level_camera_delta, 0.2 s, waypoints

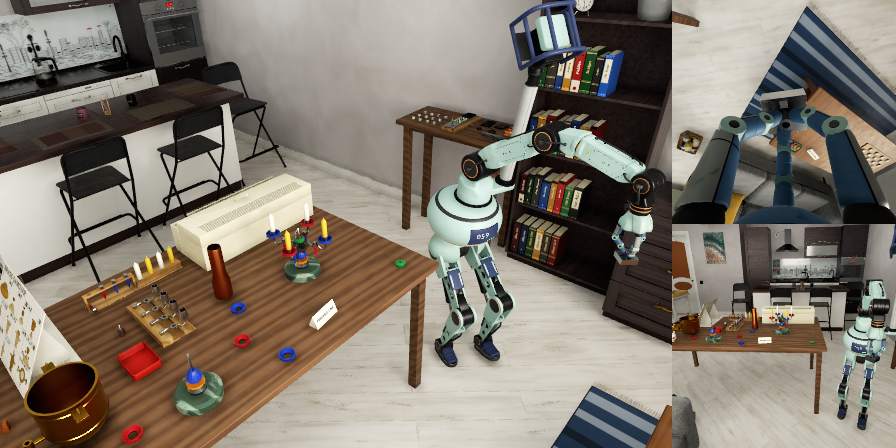R 909 969 1338, 0 100 0, 77 0 -64, 10, tips 0 -11 146, 13 7 147, -12 7 147. Base. Camera 1230, -3 52 85, 100 6 0

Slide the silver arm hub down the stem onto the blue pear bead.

R499498501500500500490t501509496i480491488m516494492 B532501487
